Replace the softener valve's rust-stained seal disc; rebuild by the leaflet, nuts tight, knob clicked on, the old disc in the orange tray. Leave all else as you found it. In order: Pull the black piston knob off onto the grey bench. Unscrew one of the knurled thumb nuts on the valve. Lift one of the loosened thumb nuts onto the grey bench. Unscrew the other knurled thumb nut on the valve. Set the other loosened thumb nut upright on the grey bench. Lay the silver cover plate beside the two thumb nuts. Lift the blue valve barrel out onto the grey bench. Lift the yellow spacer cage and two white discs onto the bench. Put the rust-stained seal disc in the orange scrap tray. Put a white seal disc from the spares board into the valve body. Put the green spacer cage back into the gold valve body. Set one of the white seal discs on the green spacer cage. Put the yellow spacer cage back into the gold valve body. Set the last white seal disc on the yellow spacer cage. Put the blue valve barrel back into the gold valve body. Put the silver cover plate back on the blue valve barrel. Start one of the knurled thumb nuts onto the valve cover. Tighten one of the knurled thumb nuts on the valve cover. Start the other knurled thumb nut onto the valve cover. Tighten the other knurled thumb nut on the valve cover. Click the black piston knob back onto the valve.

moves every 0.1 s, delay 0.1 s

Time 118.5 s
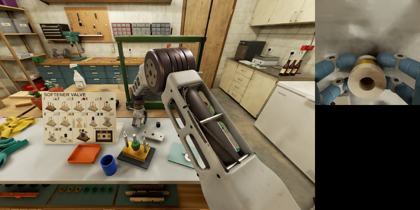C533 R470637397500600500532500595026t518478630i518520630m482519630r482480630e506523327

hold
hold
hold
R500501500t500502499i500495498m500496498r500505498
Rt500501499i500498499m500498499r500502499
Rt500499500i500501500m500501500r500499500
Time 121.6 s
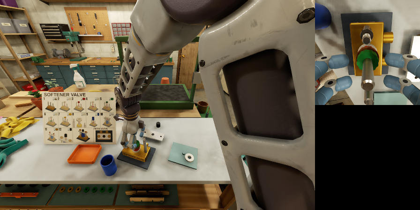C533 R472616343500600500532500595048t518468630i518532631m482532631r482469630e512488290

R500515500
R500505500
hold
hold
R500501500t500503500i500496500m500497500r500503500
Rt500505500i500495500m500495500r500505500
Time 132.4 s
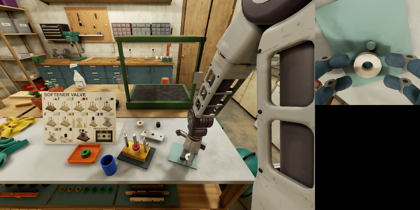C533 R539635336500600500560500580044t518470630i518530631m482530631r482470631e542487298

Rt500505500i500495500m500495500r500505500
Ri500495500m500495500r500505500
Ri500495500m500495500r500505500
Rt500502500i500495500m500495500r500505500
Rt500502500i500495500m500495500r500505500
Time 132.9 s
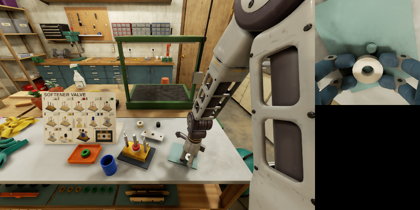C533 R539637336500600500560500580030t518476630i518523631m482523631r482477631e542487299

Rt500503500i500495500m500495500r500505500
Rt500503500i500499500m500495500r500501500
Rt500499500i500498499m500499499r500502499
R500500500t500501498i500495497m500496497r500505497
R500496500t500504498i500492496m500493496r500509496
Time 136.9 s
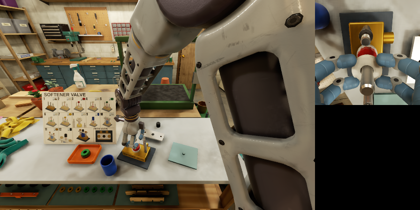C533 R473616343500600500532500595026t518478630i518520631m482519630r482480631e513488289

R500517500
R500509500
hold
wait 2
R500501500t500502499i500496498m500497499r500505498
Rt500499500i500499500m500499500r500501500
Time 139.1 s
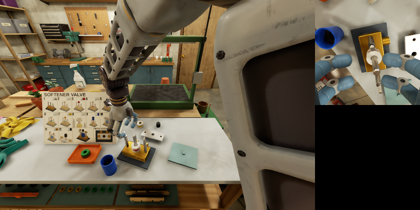C533 R458594343500600500555500583041t518472631i518528631m482528631r482471631e511486283

R446514498499523500500
R448518499500523501500
R449520499500523501500
R450524499500524501500
R452528499500524501500
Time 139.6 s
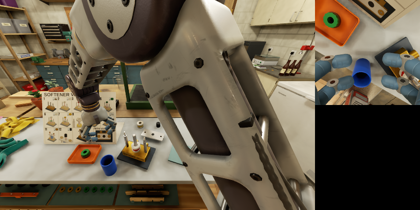C533 R430602342501600499584500554041t518472631i518528631m482528631r482471631e492498289

R455531499500523501500
R459535500500523501500
R465540499500523500500
R472543499501522500500
R483538500501518501500
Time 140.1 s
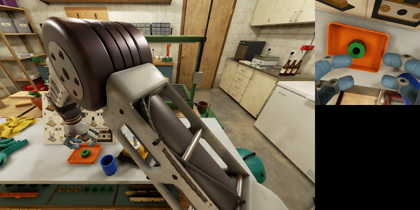C533 R409621342501600499599499514041t518472631i518528631m482528631r482471631e475516294

R492528500500512501500
R498515500500506501500
hold
hold
R500500500500500500500
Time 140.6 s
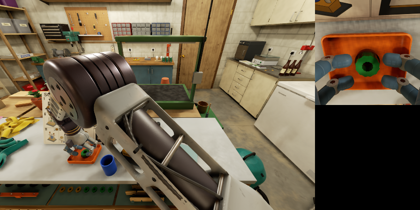C533 R406631342500600500600500499041t518472631i518528631m482528631r482471631e473521296

R500501500t500502500i500498500m500498500r500502500
R500507500t500505500i500495500m500495500r500506500
R500512500i500495500m500495500
R500510500i500495500m500495500r500506500
Rt500502500i500495500m500495500r500506500
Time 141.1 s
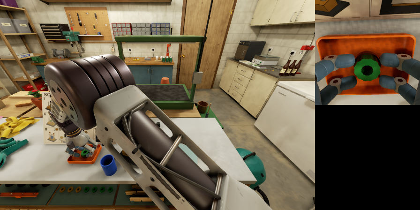C533 R406634342500600500600500498031t518476631i518524631m482523631r482477631e472523296

Ri500495500m500495500r500506500
Rt500503500i500495500m500495500r500506500
Rt500503500i500495500m500495500r500506500
Rt500504500i500495500m500495500r500506500
Rt500504500i500500499m500495500r500500499
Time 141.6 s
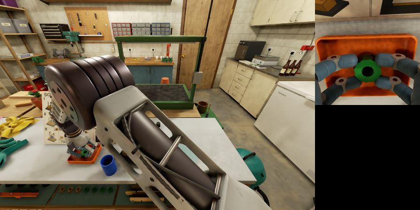C533 R406634342500600500600500498021t518480631i518518631m482516631r482484632e472523296

Rt500504500i500500499m500499500r500500499
Rt500501500
R500499500t500501498i500495498m500496498r500506498
R500495500t500501498i500493497m500494497r500507497
R500489500i500494498m500495498r500506498
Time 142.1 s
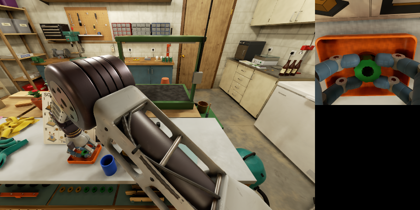C533 R406634342500600500600500498019t518482630i518518631m482515631r482484631e472522296

R503478500500495500500
R508467500500489500500
R520460500500482500500
R531458501500477500500
R541460501500475500500
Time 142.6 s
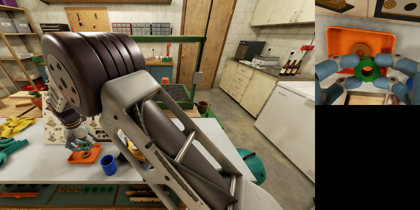C533 R413617342500600500598500522019t518482630i518517631m482515631r482484632e481510293

R546464501500475499500t500502499m500495497r500507497
R549468501500475499500i500494498m500494497
R550471501500475499500t500503499
R552475501500475499500
R553478501500475499500
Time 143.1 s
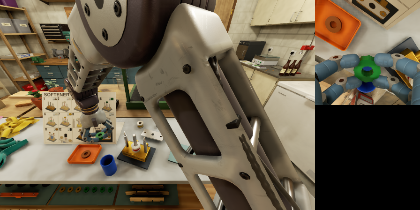C533 R439600342500600500578500563019t518482631i518517631m482515631r482484632e500492287

R555481502500474500500r500508496
R556484502500474500500
R555491501500476499500
R550498501500478499500
R535507501500482499500
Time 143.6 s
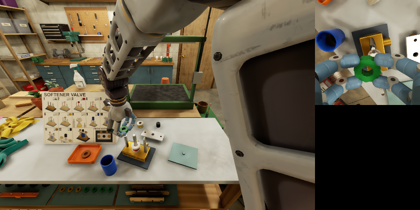C533 R467594343499600500543500590019t518482631i518517631m482515631r482484631e518482280

R520512500500488499500
R507510500500494499500
R503504500
hold
hold
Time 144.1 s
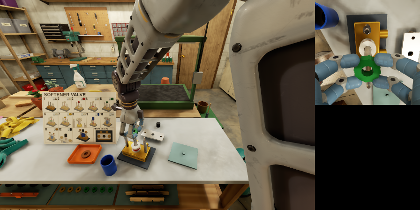C533 R473598343500600500532500595019t518482631i518517631m482515631r482484631e520482281

R499502500
R499505500
R500508500
R500509500
R500510500
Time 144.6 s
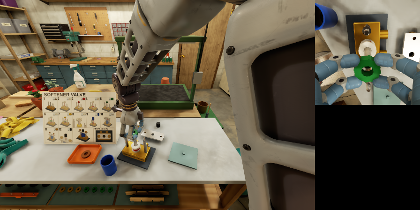C533 R472601343500600500532500595019t518482631i518517631m482515631r482484631e519483282

R500512500
R500517500
R500523499
R500526500
R500527500
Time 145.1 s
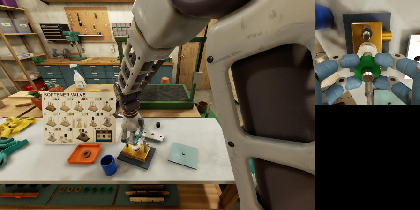C533 R472610343500600500532500595019t518482631i518517631m482515631r482484631e515486286

R500522500
R500516499
R500508500
hold
hold
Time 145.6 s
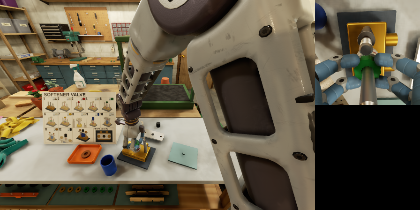C533 R472618343500600500533500595019t518482631i518517631m482515631r482484631e513488290

hold
R500500500t500501499i500497498m500497498r500504498
R500501500t499500500i500499500m500499500r500501500
Rt500499500i500501500m500501500r500499500
Rt500499500
Rt500499500i500502500m500501500r500498500
R500499500t500498500i500502500m500502500r500498500
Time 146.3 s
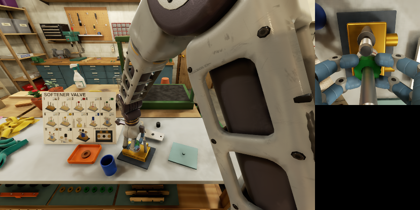C533 R472618343500600500532500595021t518481631i518518631m482516631r482483632e512488290

R500492500t500495500i500505500m500506500r500495500
R500482500t500492500i500508499m500510499r500491499
R500468500t500490501i500510499m500512499r500489499
R500459500t500491501i500509499m500511499r500490499
R500460501t500495500i500506500m500507500
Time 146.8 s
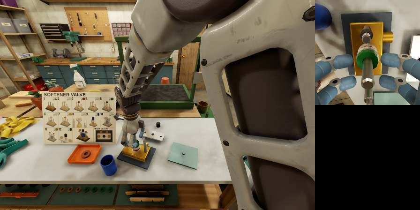C533 R472606343500600500532500595043t518470632i518529631m482528630r482472631e517484284

R500468506
R499479519
R499488533
R498499544
R498507549
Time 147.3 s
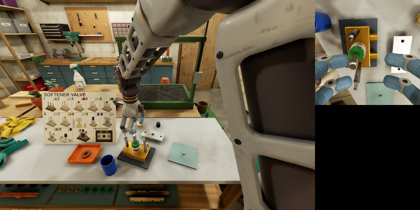C533 R472596355500600500532500595048t518468631i518531631m482531630r482469630e517486288

R498514552
R499517551
R498522549
R498526546
R498531543
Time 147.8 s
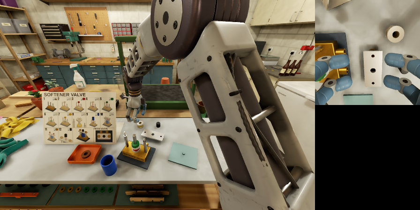C533 R471606381500600499532501595048t518468631i518531631m482531630r482469630e511500308

R499535539
R499541532
R500543525
R500537515
R499527506
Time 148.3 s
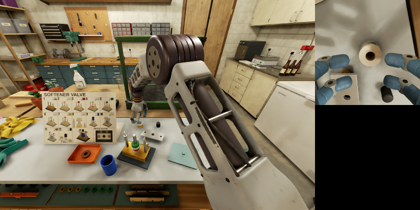C533 R471626396500600499533501595048t518468631i518531631m482531630r482469630e507517323

R499514501
R500506500
hold
hold
R499506500t500501500i500498500m500498500r500502500
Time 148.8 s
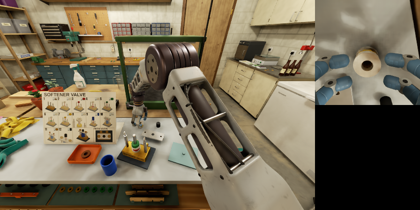C533 R470630397500600500533500595048t518468631i518531631m482531630r482469630e507519324

R498512500t500504500i500495500m500495500r500505500
R499510500
Rt500503500i500495500m500495500r500505500
R500500500t500505500i500495500m500495500r500505500
Ri500495500m500495500r500505500
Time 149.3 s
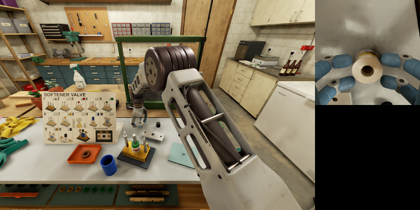C533 R470633397500600500533500595036t518473631i518525631m482525630r482475630e506521325

Ri500495500m500495500r500505500
Rt500503500i500495500m500495500r500505500
Rt500503500i500495500m500495500r500505500
Rt500499500i500499500m500499500r500501500
Rt500501498i500496498m500497498r500504498
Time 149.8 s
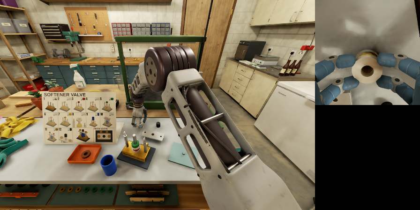C533 R470633397500600500533500595028t518476631i518521631m482520631r482479631e506521325

R500499500t500503497i500493496m500494496r500507496
R500495500t500504497
R500489500t500504499m500495498
R500479498
R500470494
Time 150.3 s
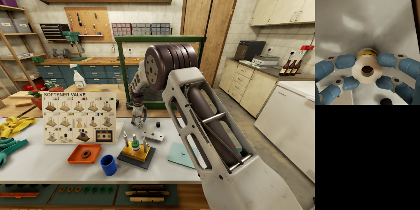C533 R470628396500600500533500595028t518477630i518521631m482519630r482480630e507518324

R501459484
R501455474
R501455464
R502462458
R502467452
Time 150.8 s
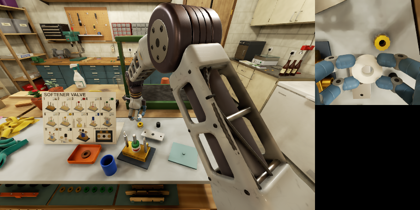C533 R471607382500600501532500595028t518477630i518520631m482519630r482480630e511501308

R502472449
R502477447
R502483446
R502490446
R503496449
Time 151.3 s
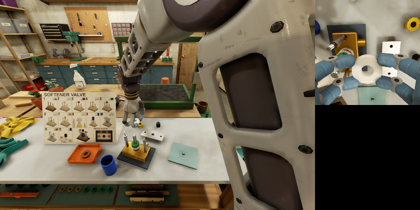C533 R472596354500600501532499595028t518477630i518520631m482519630r482480630e518485287

R502504462
R501510478
R500509491
hold
hold
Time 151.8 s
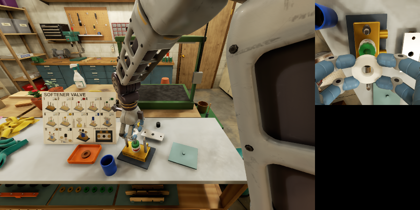C533 R472599343500600500533500595028t518477630i518521631m482519630r482480630e519482281

hold
R501502501
R501505501
R501508500
R500510500
R500512500
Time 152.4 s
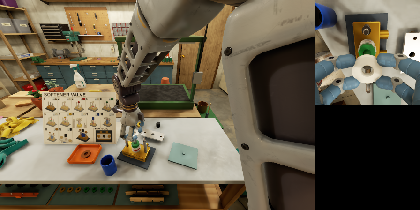C533 R473602343500600500533500595028t518477630i518521631m482519630r482480630e518483283

R500515500i500492496m500496499
R500521500
R500527500
R500525500
R500519500
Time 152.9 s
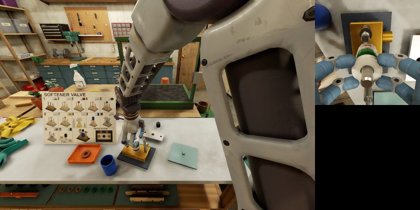C533 R473613343500600500533500595028t518477630i518521631m482519630r482480630e514486288

R500510500
hold
hold
R500500500t500502499i500494497m500497499r500505498
R500501500t500501500i500498499m500499500r500502499
Rt500499500i500501500m500501500r500499500
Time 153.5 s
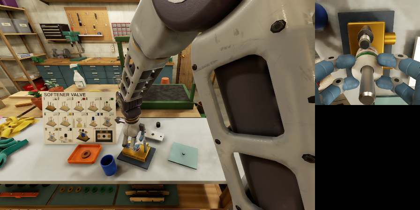C533 R473616343500600500533500595028t518477630i518521631m482519630r482480630e513487289

hold
Rt500499500i500501500m500501500r500499500
R500499500t500499500i500501500m500501500r500499500
R500492500t500496500i500504500m500503500r500497500
R500482500t500494500i500507500m500508500r500493500
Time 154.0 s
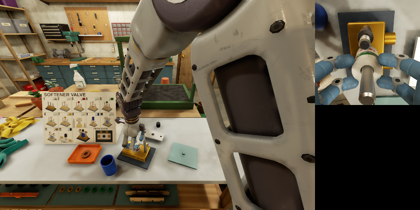C533 R473615343500600500533500595033t518474631i518523631m482522630r482478630e514487288

R500469500t500496500i500506500m500507500
R500460500t500499500
R500460504
R499467510
R499480524t500501500
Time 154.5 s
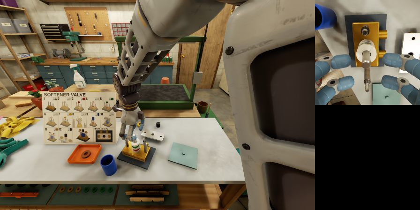C533 R473597345500600500532500595042t518471631i518529631m482528630r482472631e520482281

R499491538
R498504548
R498511550
R498518550
R498522548
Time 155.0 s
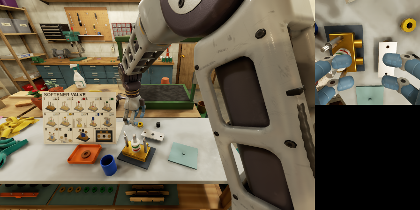C533 R472598368500600499533501595041t518472631i518529631m482528630r482472631e515491297

R498527546
R498531544
R498535540
R499539536
R499542529
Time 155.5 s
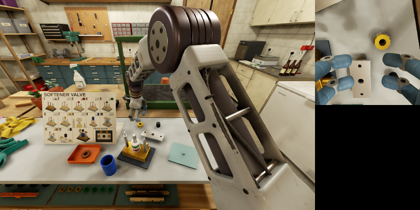C533 R471615390500600499533501595041t518472631i518529631m482528630r482472631e509509317

R499544523
R499537513
R500528506
R500514501
hold
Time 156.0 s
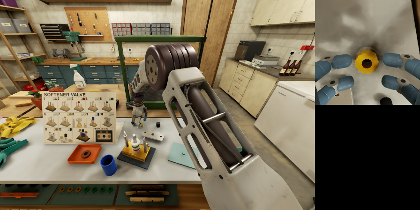C533 R470632397500600500533500595041t518472631i518529631m482528630r482472631e507520325

hold
R499507500t500502500i500498500m500499500r500502500
R498513499t500505500i500495500m500495500r500505500
R499511499i500495500
Ri500495500m500495500r500505500
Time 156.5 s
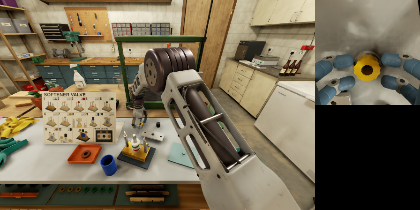C533 R470635396500600500532500595034t518476631i518525631m482525630r482475630e506522326

Rt500502500i500495500m500495500r500505500
Ri500495500m500496500r500505500
Rt500503500i500495500m500496500r500505500
Rt500503500i500495500m500496500r500505500
Rt500504500i500495500m500496500r500505500
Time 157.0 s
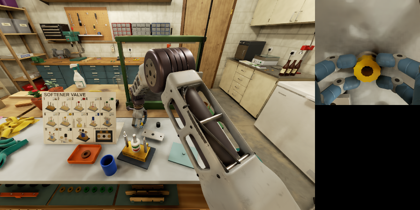C533 R470635397500600500533500595023t518479631i518518631m482519630r482482631e506522326

Rt500504500i500499500m500496501r500502500
Rt500499500m500496501r500499500
Ri500500499m500495500
Rt500501499i500497499m500499499r500502499
R500499500t500505498i500494497m500497497r500507497
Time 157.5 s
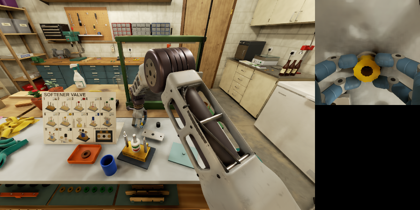C533 R470635397500600500533500595022t518479631i518518631m482514631r482482631e506522326

R500495500t500504498i500495498m500499498r500506498
R500489500
R500478498t500502499
R500467493
R500458483
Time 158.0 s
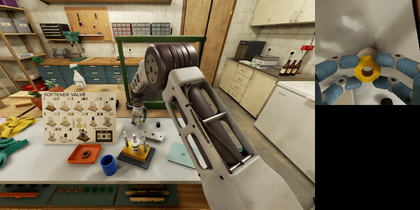C533 R470626395500600500533500595020t518482630i518517631m482515630r482484631e507517322

R501454474
R502455465
R502460459
R502465454m500497499r500505498
R502470451i500495498m500496499
